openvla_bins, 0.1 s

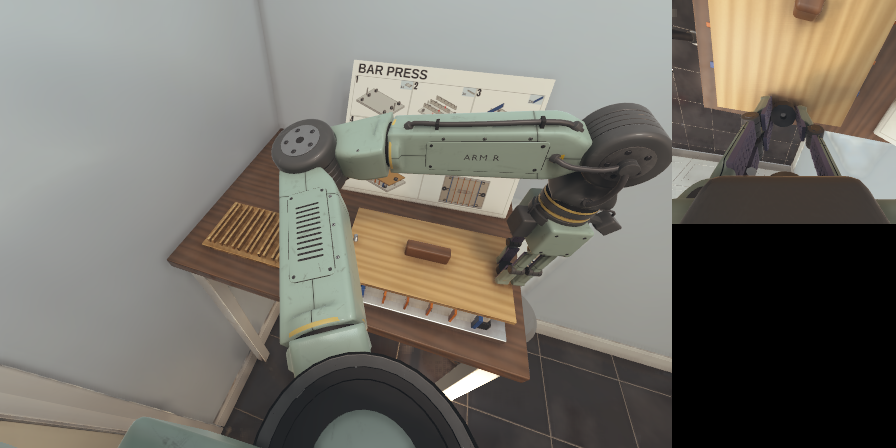R 304 75 486, 1 65 76, 10 -76 64, 30. Base. Head 14 50. Camera 1344, 0 -65 -76

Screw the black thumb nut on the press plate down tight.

128 128 128 128 129 128 84 128 128 128 128 128
